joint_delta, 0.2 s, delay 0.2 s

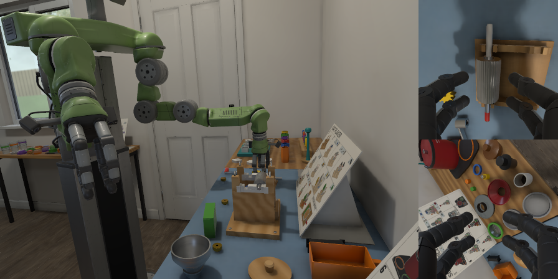R joints 29 -22 87 72 136 126 -44, 509 -430 325, 52 -27 -81, -71 39 -59, 38, tips 18 -27 147, 18 27 146, -18 27 146, -18 -27 146. L joints 22 -14 89 15 138 106 -138, 482 396 68, -2 15 -99, 11 -98 -15, 51, tips 19 34 146, 18 -34 147, -18 -34 146, -18 34 147. Torso joints 742. Base. Camera 862 -672 466, -50 84 -21, 86 50 -8

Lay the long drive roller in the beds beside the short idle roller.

R500500500500500500500501i500500500m500500500r500500500 L505514441510522445527494t500495500i500505500m500506500r500496500 B500500500
